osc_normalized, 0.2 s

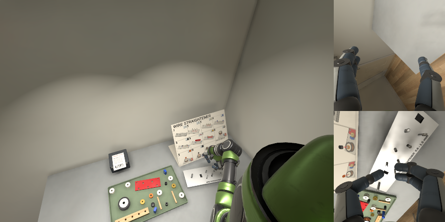R 428 -556 902, 0 0 -100, -97 -24 0, 20, tips 0 -19 129, 12 18 130, -12 18 130. L 401 276 1037, 73 13 -67, -66 -11 -74, 126, tips 0 75 145, 12 -74 147, -12 -74 147. Base. Camera 106 -46 1771, 67 -39 -63, -51 -86 0

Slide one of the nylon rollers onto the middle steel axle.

[0.032, 0.229, 0.002, 0.002, 0.001, 0.024, 0.68, 0.000, 0.000, 0.000, 0.000, 0.000, 0.000, 0.000, 0.000, 0.000, 0.000, 0.000, 0.000, 0.000, 0.000, 0.000, -1.00, 0.000, 0.000, 0.000, 0.000, 0.000, 0.000, 0.000, 0.000, 0.000, 0.000, 0.000, 0.000]
